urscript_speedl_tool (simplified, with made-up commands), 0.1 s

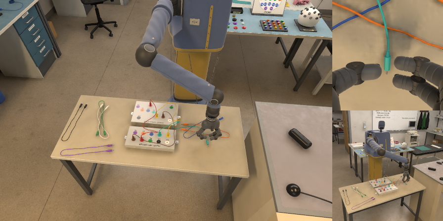R 272 1205 778, 2 99 -12, 100 0 10, 16, tips 0 -20 159, 15 18 160, -15 19 160. Base. Camera 1249, 0 77 64, 100 0 0

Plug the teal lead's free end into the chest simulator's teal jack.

speedl(in_tool([0.017, -0.008, 0.102, -0.02, 0.02, -0.10]), a=5)
rq_move(227)
set_thumb([0.000, 0.000, 0.000])
set_index([0.000, 0.000, 0.000])
set_middle([0.000, 0.000, 0.000])
set_base([0.000, 0.000, 0.00])
